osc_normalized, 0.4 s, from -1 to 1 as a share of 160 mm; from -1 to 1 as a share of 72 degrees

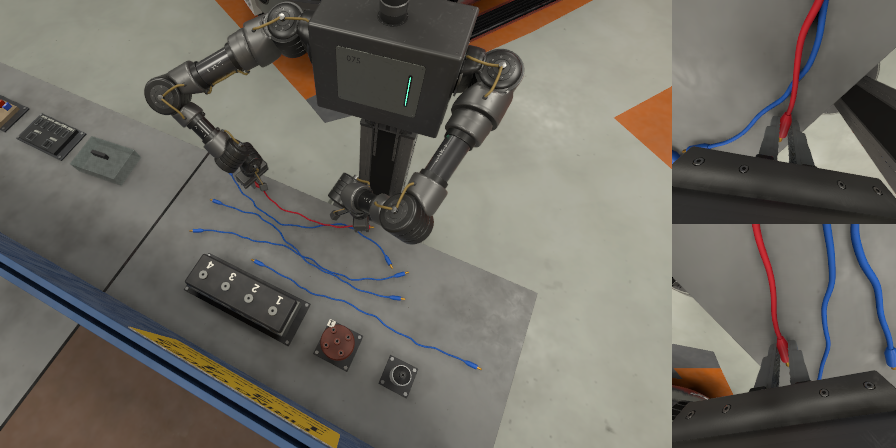R 268 -404 14, -6 -16 -98, 93 -37 0, 13. L 293 43 14, -5 17 -99, -96 -29 0, 13. Base. Camera 799 178 1191, -37 -18 -91, -36 93 -4

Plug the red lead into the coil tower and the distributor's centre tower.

[0.149, 0.232, 0.360, 0.046, -0.019, 0.001, 1.00, 0.134, 0.025, 0.339, -0.027, -0.010, 0.000, 1.00, 0.001, 0.000, 0.001]
